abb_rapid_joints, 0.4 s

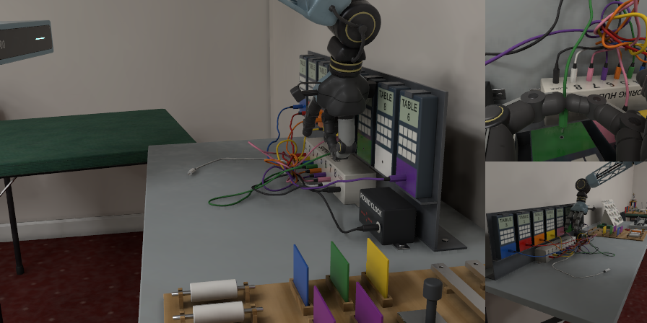R joints 39 76 54 75 -44 59 -88, 839 -56 114, -6 30 -95, -20 93 31, 0, tips 0 -13 158, 30 95 176, 0 8 161, -30 95 176. Torso joints 628. Base. Camera 704 -1193 411, -5 96 -27, 100 4 -3
MoveAbsJ [38.6,76.1,54.5,74.8,-43.6,58.6,-87.5], vmax, fine, tool0;
g_MoveTo 0.0;
Set_thumb [0.0,-12.5,158.4];
Set_index [30.3,94.7,176.1];
Set_middle [0.0,7.9,160.9];
Set_ring [-30.3,94.8,176.2];
Set_torso [627.9];
Set_base [0.0,0.0,0.0];

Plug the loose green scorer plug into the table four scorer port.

MoveAbsJ [37.4,77.8,55.3,71.6,-44.6,60.0,-87.7], vmax, fine, tool0;
Set_thumb [0.0,-1.9,151.7];
Set_index [30.3,94.8,176.0];
Set_middle [0.0,-8.1,150.8];
